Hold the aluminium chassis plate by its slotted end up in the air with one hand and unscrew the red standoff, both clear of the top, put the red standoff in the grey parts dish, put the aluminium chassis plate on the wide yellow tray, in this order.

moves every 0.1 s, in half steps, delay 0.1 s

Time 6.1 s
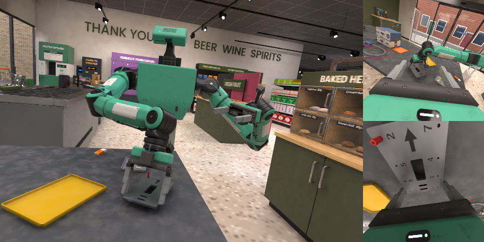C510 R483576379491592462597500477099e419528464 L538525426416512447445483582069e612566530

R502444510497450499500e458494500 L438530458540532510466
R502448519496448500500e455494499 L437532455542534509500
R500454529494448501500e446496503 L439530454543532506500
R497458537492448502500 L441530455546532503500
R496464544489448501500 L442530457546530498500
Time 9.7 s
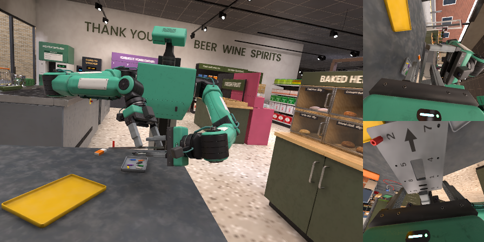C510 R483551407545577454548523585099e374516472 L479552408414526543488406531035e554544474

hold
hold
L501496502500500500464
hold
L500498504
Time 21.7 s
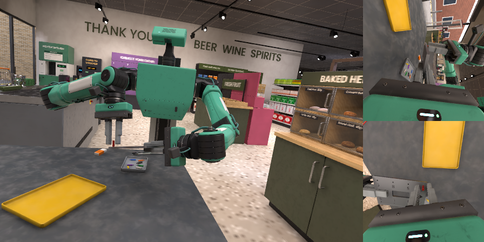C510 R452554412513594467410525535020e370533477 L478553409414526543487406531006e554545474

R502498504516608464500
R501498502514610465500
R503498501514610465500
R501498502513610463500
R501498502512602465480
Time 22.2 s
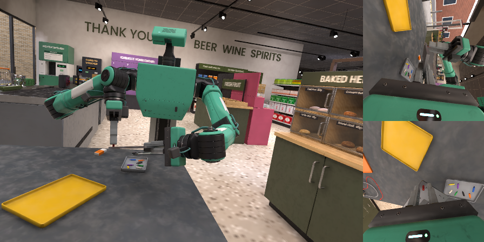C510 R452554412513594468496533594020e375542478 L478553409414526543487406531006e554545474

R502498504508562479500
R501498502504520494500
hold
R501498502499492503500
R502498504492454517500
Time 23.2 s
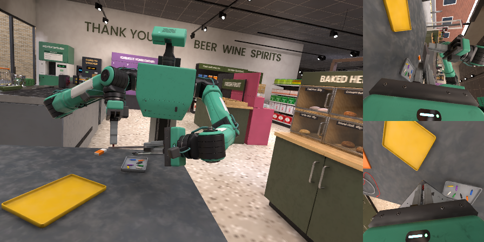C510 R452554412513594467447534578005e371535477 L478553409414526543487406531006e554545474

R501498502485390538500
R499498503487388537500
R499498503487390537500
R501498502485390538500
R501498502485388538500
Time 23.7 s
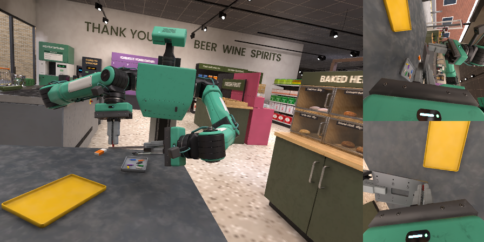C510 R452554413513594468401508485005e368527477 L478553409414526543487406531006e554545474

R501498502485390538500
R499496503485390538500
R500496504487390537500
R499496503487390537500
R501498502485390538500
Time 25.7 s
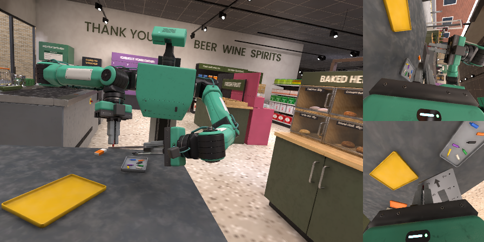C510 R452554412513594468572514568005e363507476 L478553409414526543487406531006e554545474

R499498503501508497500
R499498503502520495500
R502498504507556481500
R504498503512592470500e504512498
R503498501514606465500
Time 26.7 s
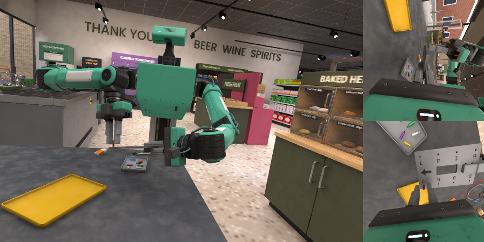C510 R451554413513594468578470444020e364514477 L478553409414526543487406531006e554544474

R502498504513610463500
R503498501513610463500
R501498502513610463500
R501498502514608465500
R502498504514608465500e508520498
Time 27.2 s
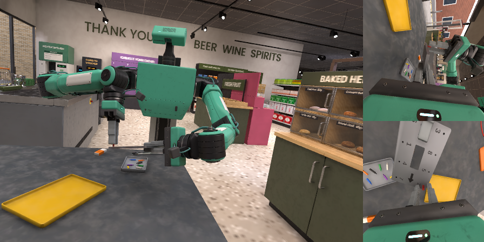C510 R452554412513594468468473409020e366521477 L478553409414526543487406531006e554544474

R502498504513610463500
R501498502513610463500
R501498502513608463500
R501498502513608463500
R501498502514610465500
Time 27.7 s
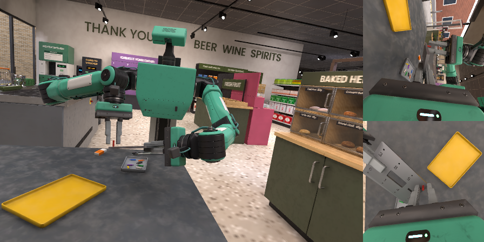C510 R452554413513594468404504473020e368527477 L478553409414526543487406531006e554545474

R502498504514610465500
R502498504513610463500
R501498502513608463500
R501498502513608463500
R501498502515610462500
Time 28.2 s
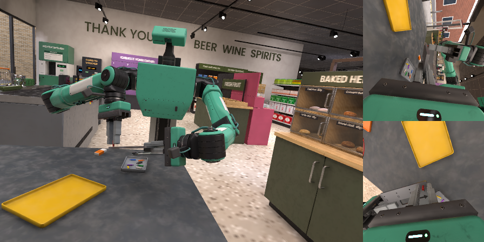C510 R451554413513594468436533569020e372536478 L478553409414526543487406531006e554545474

R504498503515610462500
R501498502514610465500
R501498502513600467480
R501498502508562479500
R501498502503522492500
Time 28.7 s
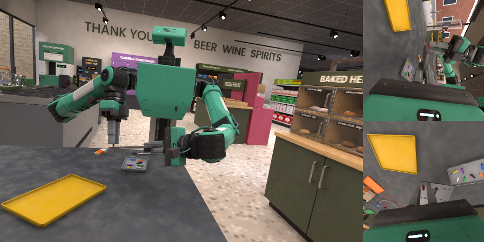C510 R452554412513594468532527591005e377545479 L478553409414526543487406531006e554545474

hold
R501498502499492503500
R501498502492452517500
R501498502488410530500
R502496504487394537500
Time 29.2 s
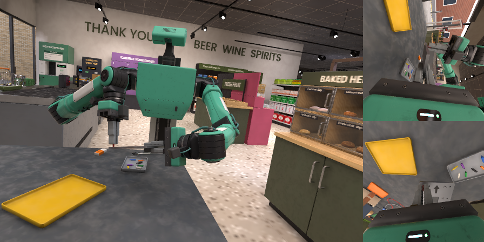C510 R452554412513594468511531594004e375542478 L478553409414526543487406531006e554545474

R500496504485392538500
R501498502485390538500
R501498502485388538500
R501498502487388537500
R499498503487390537500
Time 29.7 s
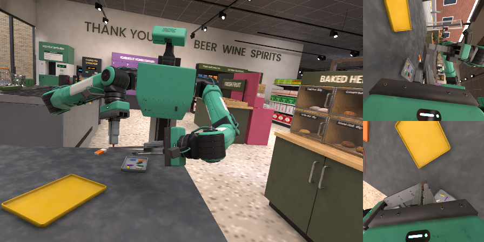C510 R452554413513594468410525537004e370531477 L478553409414526543487406531006e554545474

R499498503484390536500
R501498502484390536500
R501498502485390538500
R501498502485390538500
R499498503485388538500
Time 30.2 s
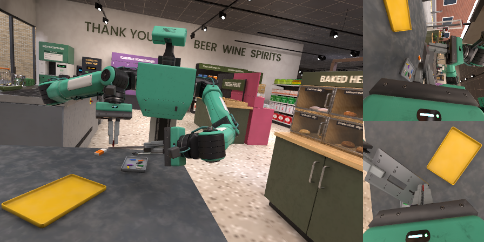C510 R452554412513594467416493446004e366523477 L478553409414526543487406532006e554545474

R499496503487388537500
R499496503485390538500
R499498503485390538500
R499498503485390538500
R499498503485390538500
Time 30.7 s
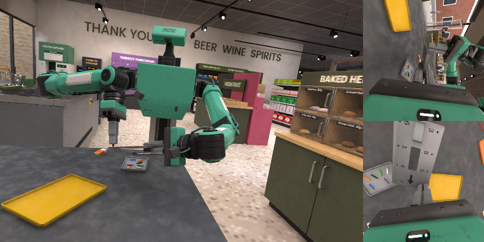C510 R452554413513594468512466407004e364516477 L478553409414526543487406531006e554545474

R501498502486390540500
R501498502486390540500
R501498502485390538500
R499498503485390538500
R499496503485390538500
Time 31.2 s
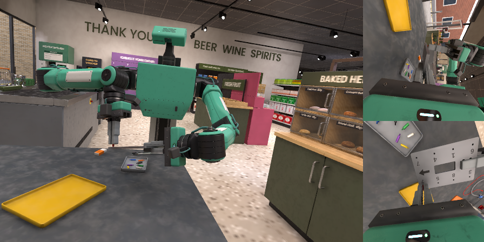C510 R452554413513594467594478474004e364511477 L478553409414526543487406531006e554545474

R499498503485390538500
R501498502485390538500 L502496504501500502500
R501498502487398537500
R501498502491436524500
R501498502497478508500
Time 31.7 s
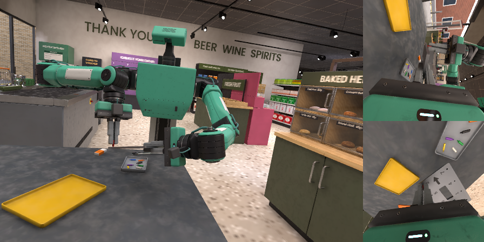C510 R452554413513594468575513565004e363506476 L478553409413526543487406531006e554545474

hold
L502496504
hold
hold
R499498503501508497516
R499498503503520492500
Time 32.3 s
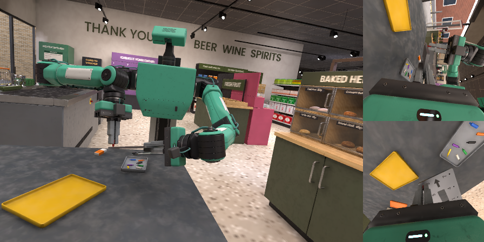C510 R452554413513594468573513567007e363506477 L478553409413526543487406531006e554545474

R501498502507556481500
R504498503512592470500
R504496503514606465500e504514498
R501498502514608465500
R501498502513608463500
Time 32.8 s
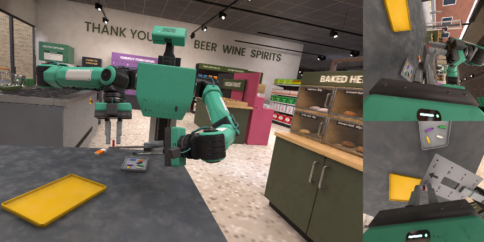C510 R452554413513594468599484493020e364510476 L478553409414526543488406531006e554545474

R501498502513610463500
R501498502513610463500
R502498504513608463500
R502498504513608463500
R501498502515610462500
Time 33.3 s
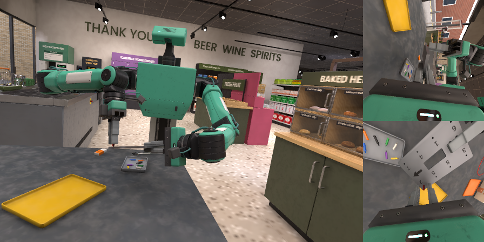C510 R452554413513594467523465409020e364516477 L478553409414526543488406531006e554545474

R501498502515610462500
R501498502514608465500
R502498504514608465500
R501498502513610463500
R501498502513610463500
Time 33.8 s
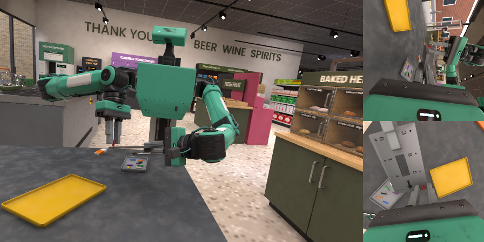C510 R452554413513594468431485429020e366523477 L478553409414526543488406531006e554545474

R501498502514610465500e511522499
R502498504513610463500
R502496504513608463500
R502498504513608463500
R501498502514610465500
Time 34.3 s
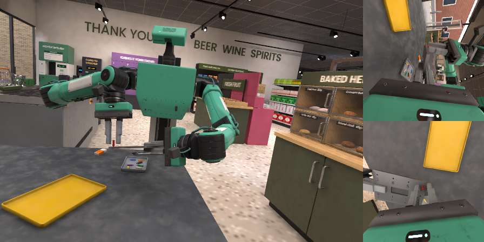C510 R451554413513594467406522524020e369530477 L478553409414526543488406531006e554545474

R503498501516610464500
R503498501515610462500
R501498502513610463500
R501498502514608465500
R502498504514608465500
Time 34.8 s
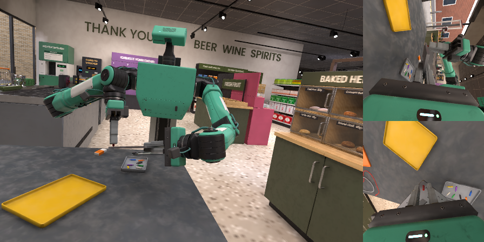C510 R452553412513594468485534593020e374540478 L478553409414526543488406531006e554545474

R502498504513602467480
R501498502508564479500
hold
hold
R501498502499492503500
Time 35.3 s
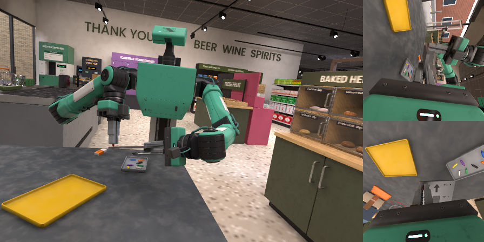C510 R452554413513594468536526589005e377545479 L478553409414526543488406531006e554545474

R501498502494452516500
R501498502488410530500
R499498503484394536500
R499498503485392538500
R499498503485390538500
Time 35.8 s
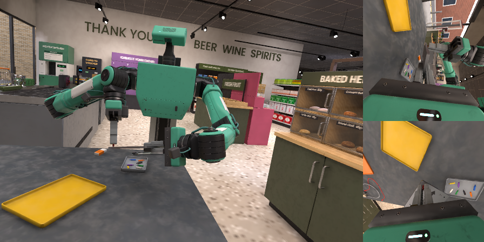C510 R452554413513594467457535583005e372537478 L478553409413526543487406531006e554545474

R501498502485390538500
R501498502485390538500
R501498502487390537500
R499498503485390538500
R499498503485388538500
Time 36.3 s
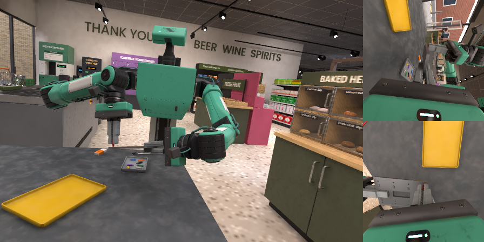C510 R452554413513594468401512496005e368527477 L478553409413526543487406531006e554545474

R499498503485390538500
R501498502485390538500
R501498502485390538500
R502498504487390537500
R499496503487390537500
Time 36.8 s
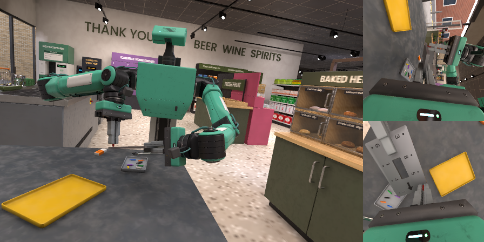C510 R452554413513594468457476413005e365520477 L478553409414526543487406531006e554545474

R499498503485390538500
R501498502485388538500
R501498502485388538500
R501498502485390538500
R499498503485390538500
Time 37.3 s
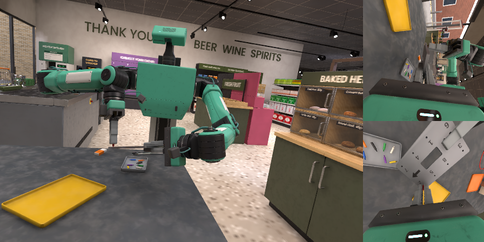C510 R452554413513594467562466429005e364514477 L478553409414526543487406531006e554545474

R499498503486390540500
R501498502486390540500
R501498502487390539500
R501498502487390537500
R499498503485388538500
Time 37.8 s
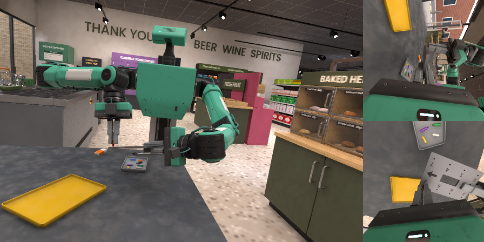C510 R452553412513594468597495526005e364508476 L478553409413526543487406531006e554545474

R499498503486396535500
R499498503491438522500
R499498503497478508500
hold
hold
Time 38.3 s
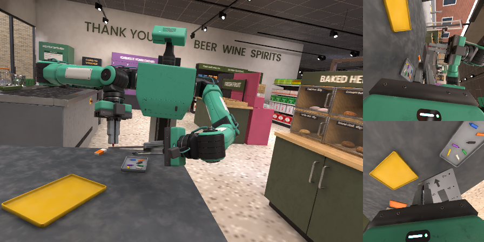C510 R452553413514594468571513569005e363506477 L478553409414526543488406531006e554545474

R499498503502510499515
R501498502502522495500
R504498503507556481500
R502498504512592468500
R501498502514608465500
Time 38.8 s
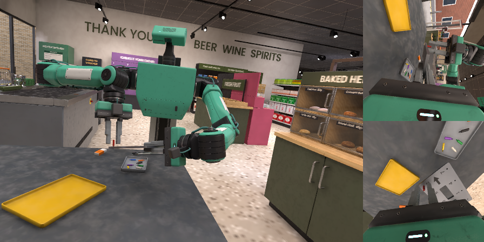C510 R452553413513594468594499534020e363508477 L478553409414526543488406531006e554545474

R501498502514608465500e504514498
R502498504513608463500
R501496502513610463500
R501498502513610463500
R501498502513610463500
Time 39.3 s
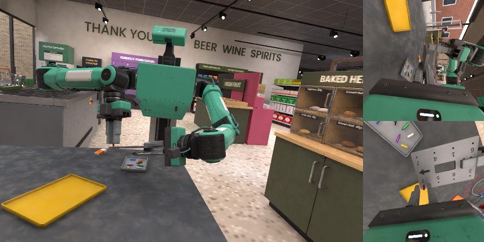C510 R451554413513594468570469436020e364513477 L478553409414526543488406531006e554545474

R502498504513610463500
R502498504515608462500
R503498501513608463500
R501498502513610463500
R501498502513610463500
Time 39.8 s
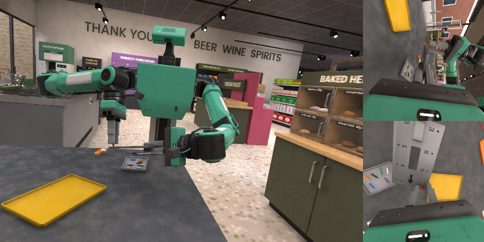C510 R452553413513594468468473409020e365519477 L478553409414526543488406531006e554545474

R501498502514608465500
R501498502513608463500
R501498502513610463500
R502498504515610462500
R502498504513610463500
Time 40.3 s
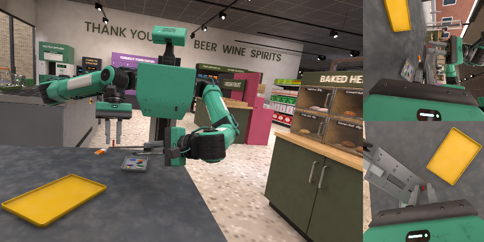C510 R451553413513594468401512494020e367527477 L478553409414526543488406531006e554545474

R501498502514608465500
R501498502514608465500e515526499
R504498503513610463500
R502498504513610463500
R501498502515610462500
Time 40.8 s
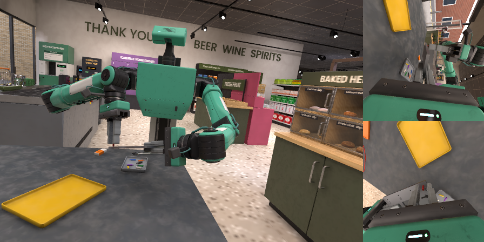C510 R452553413513594467445534576020e371535478 L478553409414526543488406531006e554545474

R501498502516610464500
R501498502514608465500
R501498502512600465480
R501498502508562479500
R501498502504522494500
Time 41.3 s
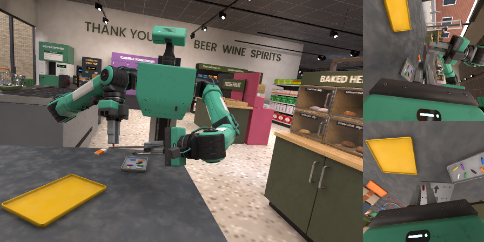C510 R451554413513594468534526590005e376544479 L478553409414526543488406531006e554545474

R501498502500504500500
R502498504497492504500
R501498502494452516500
R501498502488410530500
R499498503486394535500
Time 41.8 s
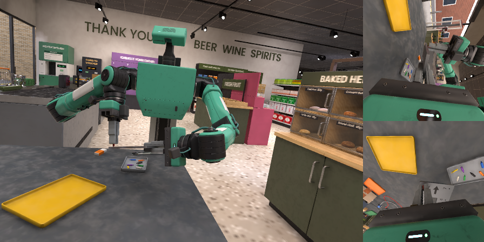C510 R452554413513594468499533595004e374540478 L478553409413526543488406531006e554545474

R499498503485390538500
R501498502485390538500
R501498502485390538500
R501498502485390538500
R499498503487390537500
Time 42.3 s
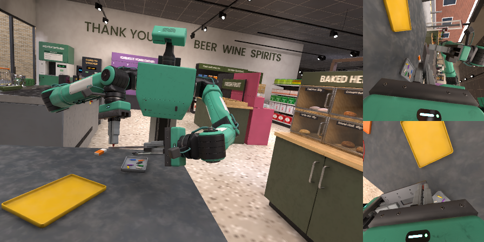C510 R452554412513594467411525537004e369530477 L478553409413526543487406531006e554545474

R500498504487390537500
R501498502485390538500
R501498502485388538500
R499498503485390538500
R499496503485390538500
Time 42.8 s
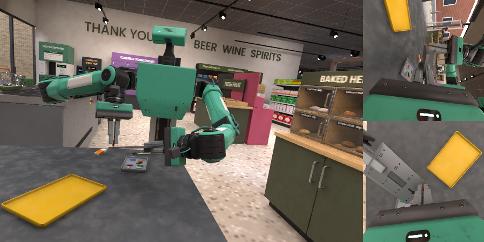C510 R452554413513594467423489438004e366522477 L478553409414526543487406531006e554545474

R499496503487390537500
R501498502487390537500
R501498502485390538500
R499498503485388538500
R499496503487388537500
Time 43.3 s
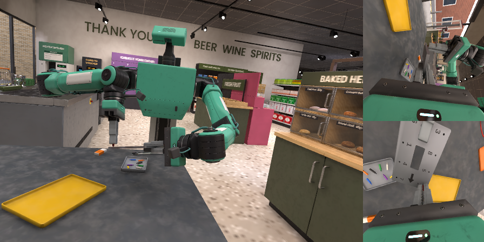C510 R452553413513594467523465409004e364516477 L478553409413526543488406531006e554545474

R499498503487390537500
R501498502485390538500
R501498502485390538500
R501498502485390538500
R499498503485390538500
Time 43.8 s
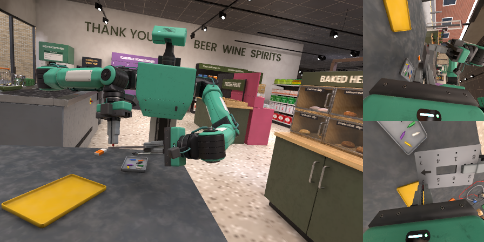C510 R452553413513594468599484494004e364510477 L478553409413526543488406531006e554545474

R499498503485390538500
R499498503485390538500
R499498503487396537500
R501498502491436524500
R501498502
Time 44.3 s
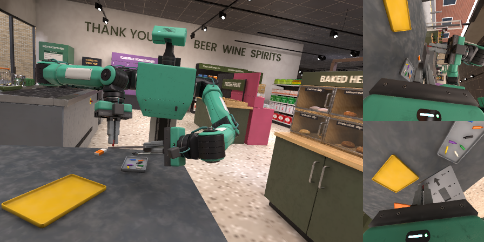C510 R452553413513594468573513567004e363506476 L478553409413526543488406531006e554545474

hold
R499498503500500500500
hold
hold
R501498502500508500516
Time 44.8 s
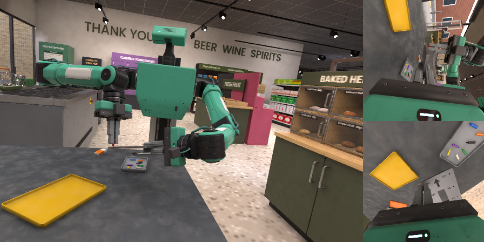C510 R452553413513594468572513568004e363506477 L478553409413526543488406531006e554545474

R501498502502520495500
R501498502507556481500e502506499
R499498503512592468500 Le488498497
R499498503514606465500
R501498502516608464500
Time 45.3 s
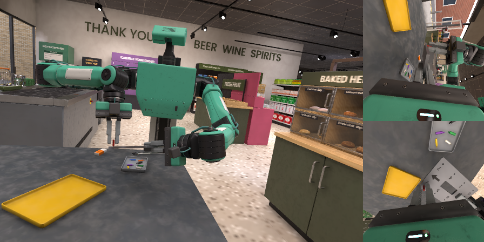C510 R451553413513594468599488504020e363509477 L478553409413526543488406531006e553545474

R504496503513610463500
R502498504513610463500e507514497
R502498504513608463500
R501498502513608463500
R501498502513610463500
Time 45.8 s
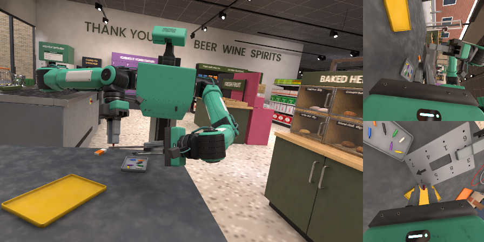C510 R451553413513594468553466422020e364513477 L478553409414526543488406531006e553545474

R501498502513610463500
R504498503513608463500
R504498503515608462500
R501498502515610462500
R499498503514610465500
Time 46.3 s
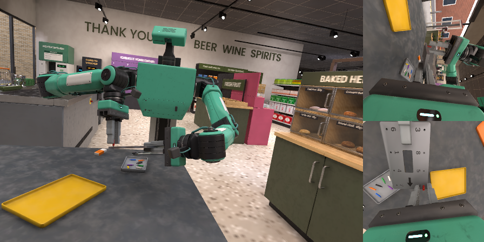C510 R452553413513594468448479417020e365520477 L478553409414526543488406531006e553545474

R501498502514608465500
R501498502513610463500
R501498502513610463500
R502498504513608463500
R502498504514610465500
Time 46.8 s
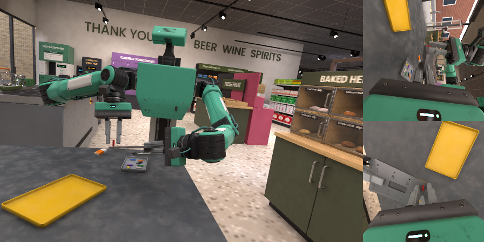C510 R451553413513594468401515504020e368528477 L478553409414526543488406531006e553545474

R501498502514610465500
R503498501513610463500
R501498502513608463500
R501498502513608463500
R501498502515610462500
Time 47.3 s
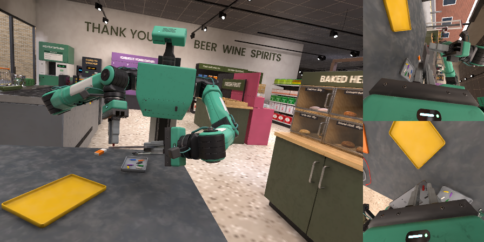C510 R451553413513594467464535586020e372537478 L478553409414526543488406531006e553545474

R504498503516608464500
R501498502513602467480
R501498502508564479500
hold
hold
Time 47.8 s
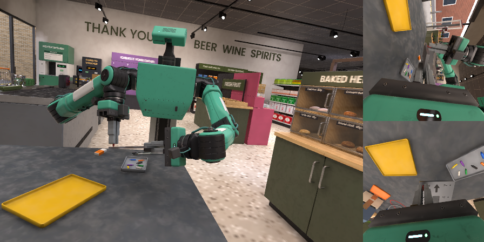C510 R451554413513594468536526590004e376544479 L478553409414526543488406531006e553545474

R501498502499492503500
R501498502492454517500
R501498502488412530500
R500496504487392537500
R500498504485390538500
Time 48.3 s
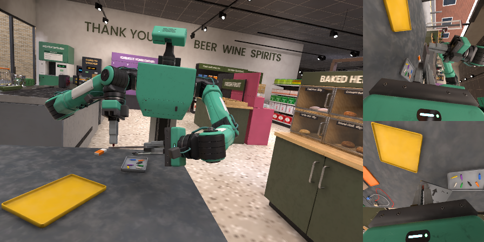C510 R452553413513594468467535588004e373538478 L478553409414525543488406531006e554545474

R501498502485390538500
R501498502485390538500
R501496502485390538500
R499498503487390537500
R499498503487388537500
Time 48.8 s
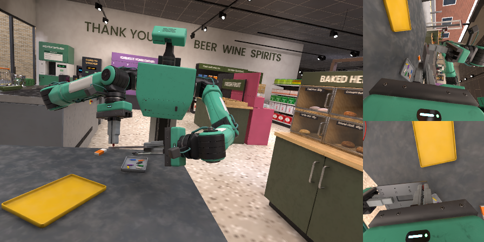C510 R452553413513594468403519517004e368528477 L478553409413526543488406531006e553545474

R501498502485390538500
R501498502485390538500
R501498502485388538500
R499498503487390537500
R500496504487390537500
